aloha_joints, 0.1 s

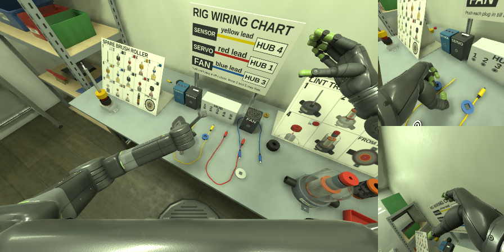R joints 152 25 145 128 112 96 85, 411 -299 438, 46 89 0, 82 -42 39, 96, tips 15 -12 123, 21 106 124, 4 106 125, -13 107 122, -28 104 102. L joints 35 17 -66 106 -5 -89 113, 456 -2 54, 30 -39 -87, -80 -61 0, 25, tips 16 -19 107, 16 -75 108, 6 -44 74, -10 -40 65, -21 -39 59. Torso joints 388. Base. Head 0 54. Camera 64 -1 620, 58 0 -81, 0 -100 0
[0.607, 0.291, -1.153, 1.849, -0.081, -1.555, 1.978, 0.26, 0.016, -0.019, 0.107, 0.016, -0.075, 0.108, 0.006, -0.044, 0.074, -0.010, -0.040, 0.065, -0.021, -0.039, 0.059, 2.661, 0.437, 2.528, 2.240, 1.952, 1.675, 1.477, 1.00, 0.015, -0.012, 0.123, 0.021, 0.106, 0.124, 0.004, 0.106, 0.125, -0.013, 0.107, 0.122, -0.028, 0.104, 0.102, 0.388, 0.000, 0.000, 0.000, 0.001, 0.949]

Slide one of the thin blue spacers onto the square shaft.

[0.606, 0.191, -1.211, 1.751, -0.108, -1.511, 1.975, 0.30, 0.017, -0.016, 0.107, 0.016, -0.077, 0.108, 0.006, -0.043, 0.074, -0.010, -0.041, 0.066, -0.021, -0.039, 0.059, 2.661, 0.438, 2.528, 2.240, 1.952, 1.676, 1.477, 1.00, 0.015, -0.012, 0.123, 0.021, 0.106, 0.124, 0.004, 0.106, 0.125, -0.013, 0.107, 0.122, -0.028, 0.104, 0.102, 0.388, 0.000, 0.000, 0.000, -0.002, 0.947]
